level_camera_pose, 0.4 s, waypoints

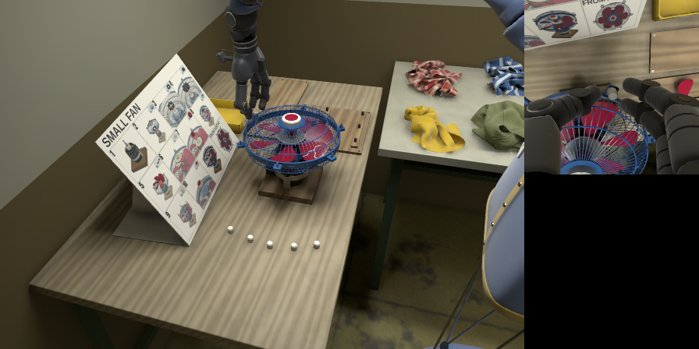R -51 598 1050, 5 99 10, 46 -11 88, 26, tips 0 -25 177, 15 23 178, -15 23 178. Base. Camera 782, -3 62 78, 100 4 0
R487649512505599510546489588026t500500500i500500500m500500500 B500500500

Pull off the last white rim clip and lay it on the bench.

R487654512504599510545489588026m500500499
